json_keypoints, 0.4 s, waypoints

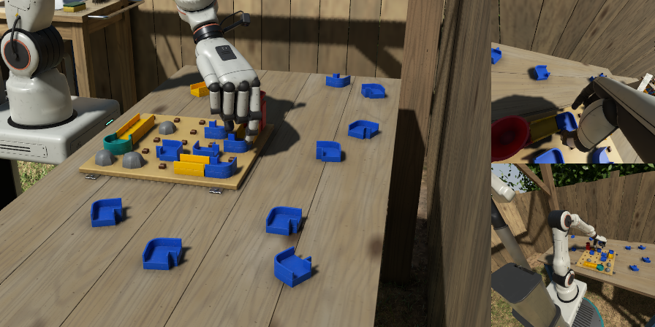R 610 -98 58, 1 0 -100, 73 -68 1, 39, tips 21 25 176, 21 108 178, 9 63 95, -14 59 83, -31 57 75. Base. Camera 971 -1284 545, -26 87 -42, 96 28 -1
{"arm": {"points": [608.3, -97.6, 178.4, 588.4, -77.8, 58.1, 631.1, -118.0, 58.8], "thumb": [20.7, 25.3, 176.3], "index": [20.8, 107.8, 178.1], "middle": [9.1, 62.9, 94.7], "ring": [-14.5, 59.2, 83.3], "little": [-31.0, 57.4, 75.4]}, "base": [0.0, 0.0, 0.000]}

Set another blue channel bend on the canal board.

{"arm": {"points": [658.0, -181.7, 208.1, 637.7, -161.3, 88.0, 680.0, -202.6, 88.3], "thumb": [21.5, 24.9, 176.3], "index": [20.8, 108.6, 178.0], "middle": [9.1, 62.0, 104.1], "ring": [-14.4, 58.3, 90.6], "little": [-30.9, 56.4, 81.5]}, "base": [-0.1, -0.3, 0.000]}
